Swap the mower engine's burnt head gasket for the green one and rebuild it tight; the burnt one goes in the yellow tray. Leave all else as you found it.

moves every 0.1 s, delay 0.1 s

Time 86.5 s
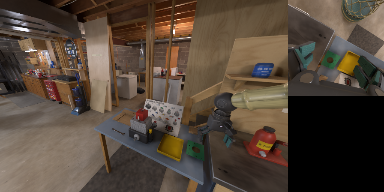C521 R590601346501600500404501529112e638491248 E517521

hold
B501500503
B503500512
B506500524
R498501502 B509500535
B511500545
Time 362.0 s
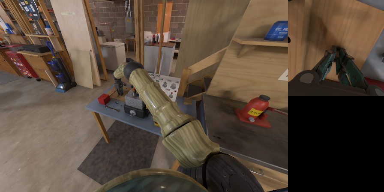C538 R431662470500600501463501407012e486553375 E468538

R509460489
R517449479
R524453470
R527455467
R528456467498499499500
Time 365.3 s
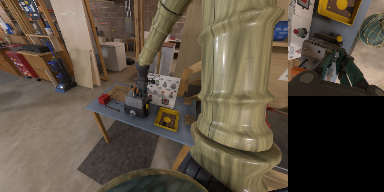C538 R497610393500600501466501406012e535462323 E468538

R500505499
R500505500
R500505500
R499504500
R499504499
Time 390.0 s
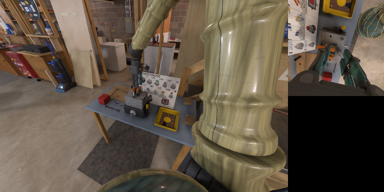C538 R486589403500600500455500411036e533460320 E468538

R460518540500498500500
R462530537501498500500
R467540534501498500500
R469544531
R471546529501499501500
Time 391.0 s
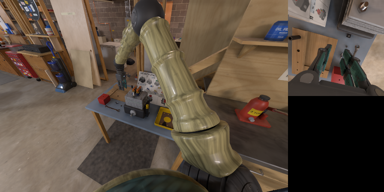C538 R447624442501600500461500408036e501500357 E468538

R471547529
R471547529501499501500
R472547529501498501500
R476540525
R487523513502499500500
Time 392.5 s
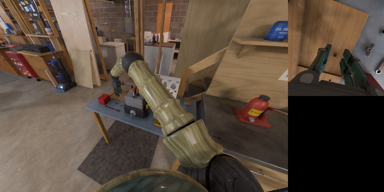C538 R428655461500600501464501407036e486540372 E468538

R500509499500500500485
R500519499
R501519500
R500511500
R500504499
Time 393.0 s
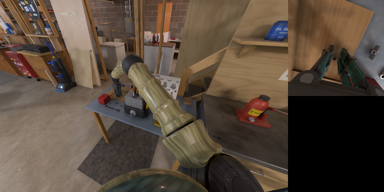C538 R428661461500600501464501407021e485544372 E468538

R499501499500500500479
hold
R500500500
hold
hold
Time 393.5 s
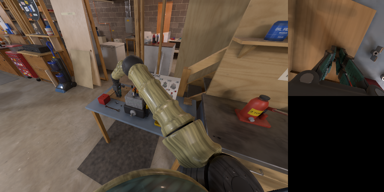C538 R428662461500600501464501407012e485545373 E468538

hold
hold
hold
R500498500
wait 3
R507480495500498500500
R515460490500496500500
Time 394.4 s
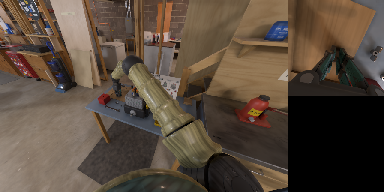C538 R428661461500600501464501407012e485545373 E468538

R524448485500494500500
R530451481499492500500
R533454480499492500500
R534454480499491499500
R534452479499491499500
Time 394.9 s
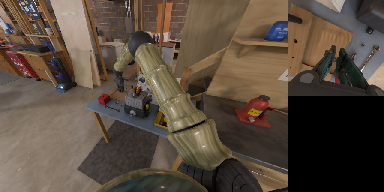C538 R441638453499600501476501403012e498516367 E468538

R533452479499491499500
R534454480499491499500
R534455479499491500500
R536456478499490500500
R538458477499490499500
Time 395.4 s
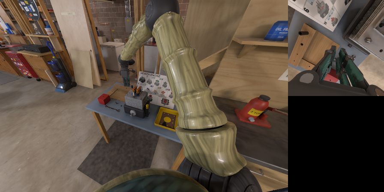C538 R460612443500600501493501400012e517491356 E468538

R541462476499489499500
R543467475499488499500
R546473473499487499500e545475474
R548479471499487499500e546478474
R549493470499487499500e547485478
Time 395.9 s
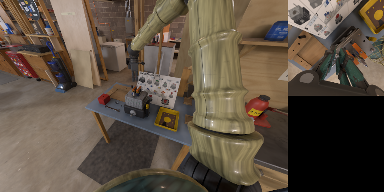C538 R483593429500600501515501401012e541475342 E468538

R546507472499488500500e544492484
R536521479499491500500
R523528486499493499500
R511529493
R503524498
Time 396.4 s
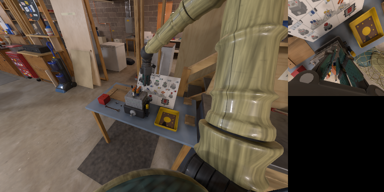C538 R503596417499600501533501405012e560471336 E468538

R501521499
R500520500
R500513500
hold
hold
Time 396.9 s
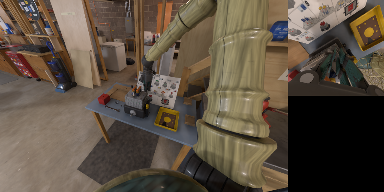C538 R505609416500600500535500406012e558475341 E468538

hold
hold
hold
hold
R499500499
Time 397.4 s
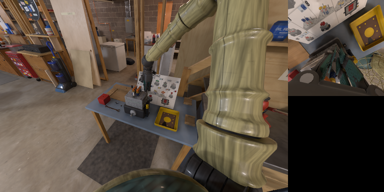C538 R505609416500600500534500406012e559474341 E468538

R499502499
R499504500
R500505500
R500505500
R500505500
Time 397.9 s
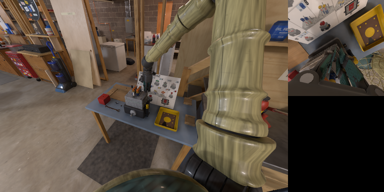C538 R505611416500600500534500406012e558475342 E468538

R499505499
R499505499
R500500500
hold
hold
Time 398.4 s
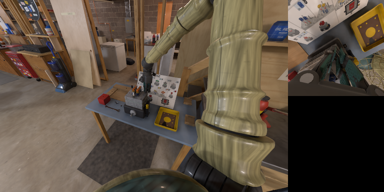C538 R505613416500600500534500406012e558476343 E468538

hold
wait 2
R499500497501525500500
R500501494501550500500
R498501493501558500500
R497501493500559499500
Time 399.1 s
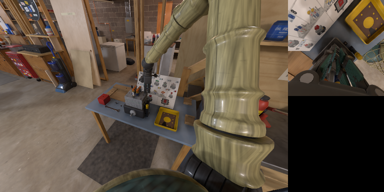C538 R505613415500600501498501400012e549472340 E468538

R495501494500559500500
R494500495500559500500
R492500496499559500500
R493500498500550500510
R498500501500508500500
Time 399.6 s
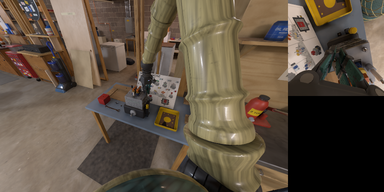C538 R503613411500600501409501458012e521468330 E468538

R504501502500465499500
R508501504499445500500
R507500505499441500500
R503499506500441500500
R501500506501442500500e548510516
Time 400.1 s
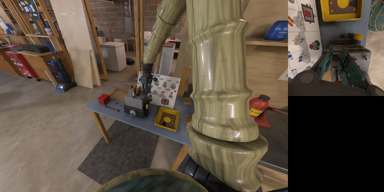C538 R504613413500600500443501418022e534469335 E468538

R501500507500442500500e546514516
R500500508500443500500
R498500507500449500500
R497500504500460500487
R498500502500478500500
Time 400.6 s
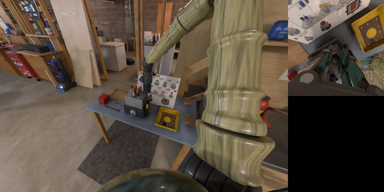C538 R505613417500600501536501407022e560477344 E468538

R499499500501497500500
R500499497501524500500
R501499494500548500500
R500499493500558500496
R499499492500559500500
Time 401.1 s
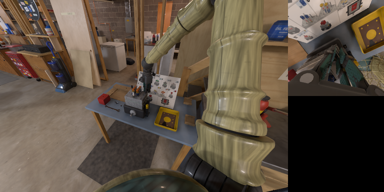C538 R505613417500600501539501408012e556475342 E468538

R497499493500560500500
R495498493500560500500
R494498494500560500500
R493498496500558500500
R492498498500551500500
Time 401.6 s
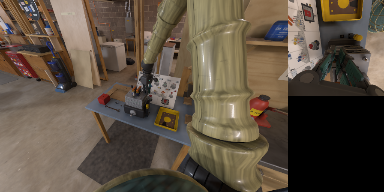C538 R504614412500600501427501432012e529468333 E468538

R494498499501537500510
R499498501501500500509
R504499502500462500500
R508500504500445500500
R507501506500441500500
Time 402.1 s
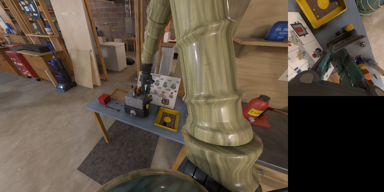C538 R503613412501600501413501451021e523468331 E468538

R503500506500441500500
R502500506500442500500e549510517
R502500507500442500500
R500500508500443500500
R498500507500450500500
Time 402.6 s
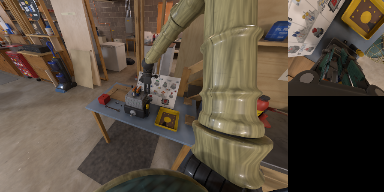C538 R505614415500600501506501400021e551473340 E468538

R497500504500460500488
R497500502501478500500
R499499500501497500500
R500499497500524500500
R501499494500547500500
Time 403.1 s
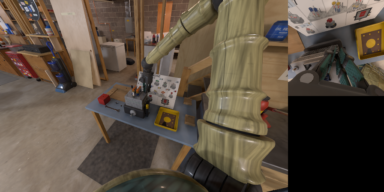C538 R504614417500600501560501420012e563479346 E468538

R500499492500558500496
R499498492500560500500
R497498493500560500500
R495498493500560500500
R494498494500560500500
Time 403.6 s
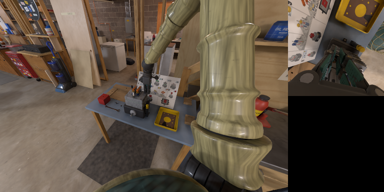C538 R505614414500600501474501403012e541470337 E468538

R492498496500558500500
R492498498500551500500
R493498499501541500500
R495498500501524500500
R498498501501509500500
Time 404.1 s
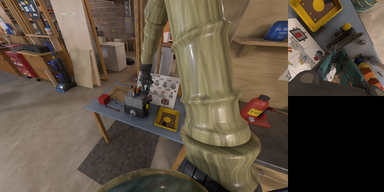C538 R503614411501600500404501472012e515469329 E468538

hold
hold
R502498502501476500510
R505498504500451500509
R507499505500442501500
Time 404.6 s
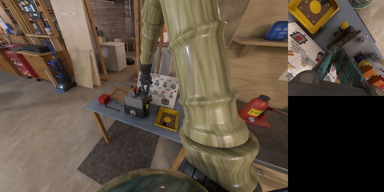C538 R503614411502600501404502472016e517469330 E468538

R507500506500441501500
R504500506500441500500
R502500506500442499500
R500500507500442500500e546514516
R499500508500443500500
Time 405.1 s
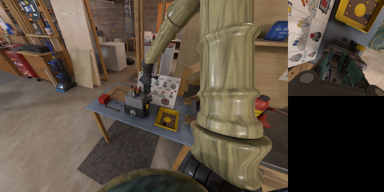C538 R505614415501600501484501401021e546472339 E468538

R499500506500450500500
R498500504500460500488
R498500502500478501500
R499500500500498501500
R500499497501524500500
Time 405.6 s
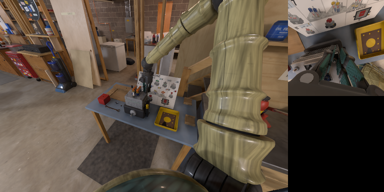C538 R505614417500600500560500420013e565480346 E468538

R501499494501547500500
R500499493500558500496
R498499492500560500500
R497499493500560500500
R495498494500560500500
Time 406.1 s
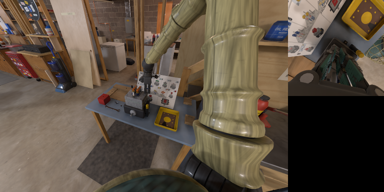C538 R505614414500600501485501401012e547472339 E468538

R493498495500560500500
R492498496500559500500
R492498498500551500500
R494498500500537500510
R499498502501500500509
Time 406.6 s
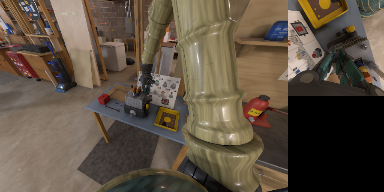C538 R503614411501600500406501465012e519469330 E468538

R504499503501462500500
R508500504500445500500
R507500506500442500500
R503500506500441500500
R502500506500441500500
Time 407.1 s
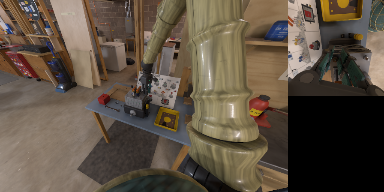C538 R504614413501600501442501418021e535469335 E468538

R501500507500442500500
R500501507500443500500
R498500506500450500500
R497500504500460500488
R498499502500478500500
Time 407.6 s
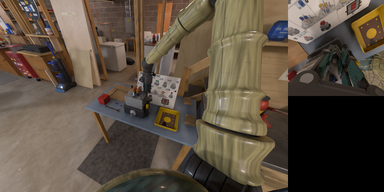C538 R505614417500600501544500410021e561478344 E468538

R499499500500498500500
R500499497501525500500
R501499494501547500500
R500499493500557500496e452479481
R499499493500559500500e448481481
